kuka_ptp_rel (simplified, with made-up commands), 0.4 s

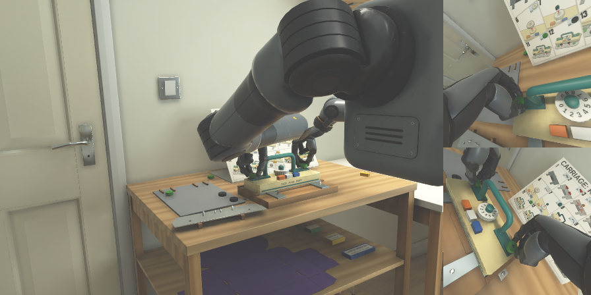R joints 32 56 -35 99 58 -57 7, 641 -247 76, 0 -1 -100, 87 50 0, 2, tips 9 39 121, 25 63 125, 6 51 120, -14 43 57. L joints 60 15 -66 78 23 -93 95, 638 -35 79, 1 1 -100, -89 -45 -1, 16, tips 17 -29 123, 25 -61 124, 6 -63 125, -13 -41 59. Torso joints 677. Base. Camera -252 546 356, 87 -46 -18, -47 -88 -4

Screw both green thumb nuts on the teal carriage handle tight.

R: PTP_REL {A1 -2.17, A2 -2.97, A3 -0.51, A4 2.69, A5 -16.92, A6 -5.37, A7 23.99}
R: GRIP(0.0)
R: SET_thumb({thumb_x -1.9, thumb_y -8.1, thumb_z 6.2})
R: SET_index({index_x -0.2, index_y 2.7, index_z 2.3})
R: SET_middle({middle_x 0.0, middle_y 1.9, middle_z 1.7})
L: PTP_REL {A1 -1.09, A2 7.06, A3 -1.35, A4 7.16, A5 2.25, A6 11.35, A7 -13.34}
L: GRIP(1.5)
